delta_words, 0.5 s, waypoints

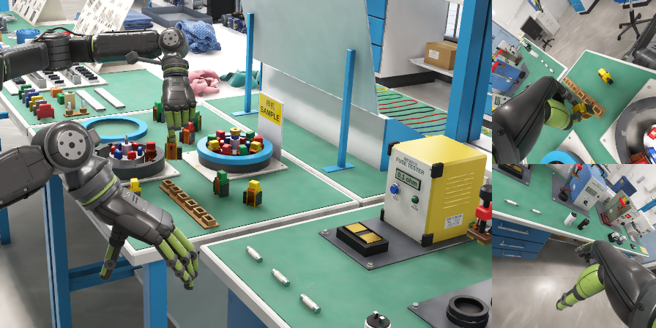R -122 541 902, 0 100 1, 100 0 3, 96, tips 15 -12 123, 21 106 124, 4 106 125, -13 107 122, -28 104 102. L -156 601 1633, 1 100 0, -16 0 99, 4, tips 15 -33 124, 16 -59 125, 7 -45 62, -10 -43 56, -22 -41 51. Base. Camera 733, 1 38 93, 100 -3 0

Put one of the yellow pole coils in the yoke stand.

R right 0 L left 59 up 4 away 58 cw 34 close 4t501489496i502512496m500501501r500500500l500500500
